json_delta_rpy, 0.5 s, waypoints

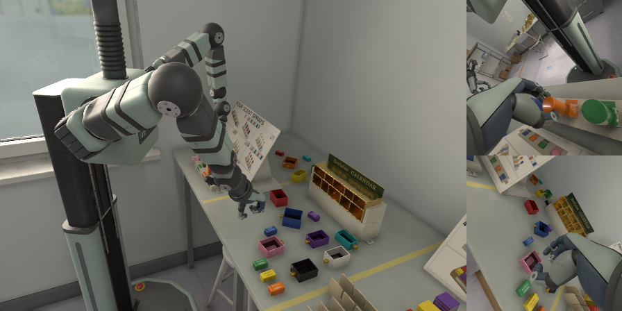R 448 -95 140, -1 -1 -100, 70 72 -1, 12, tips 14 22 91, 14 57 91, 6 37 63, -8 34 56. L 258 324 111, 0 0 -100, 26 97 0, 27, tips 13 -19 104, 20 -60 105, 5 -59 105, -9 -36 47. Base. Camera 465 -818 708, -9 88 -46, 99 11 2

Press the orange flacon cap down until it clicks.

{"right": {"position": {"x": -0.2, "y": -0.4, "z": 0.0}, "thumb": {"thumb_x": 0.1, "thumb_y": -0.7, "thumb_z": 0.3}, "index": {"index_x": -0.2, "index_y": 0.4, "index_z": 0.1}, "middle": {"middle_x": 0.0, "middle_y": 0.0, "middle_z": 0.1}, "ring": {"ring_x": 0.0, "ring_y": -0.1, "ring_z": -0.6}}, "left": {"position": {"x": -0.8, "y": -0.9, "z": 11.2}, "grip": 0.42, "thumb": {"thumb_x": 0.0, "thumb_y": 2.7, "thumb_z": 0.2}, "index": {"index_x": 0.0, "index_y": -2.3, "index_z": 0.0}, "middle": {"middle_x": 0.0, "middle_y": -4.0, "middle_z": -0.1}, "ring": {"ring_x": 0.0, "ring_y": 2.3, "ring_z": 6.7}}, "base": {"forward": 0.0, "left": -0.1, "turn_left": 0.0}}
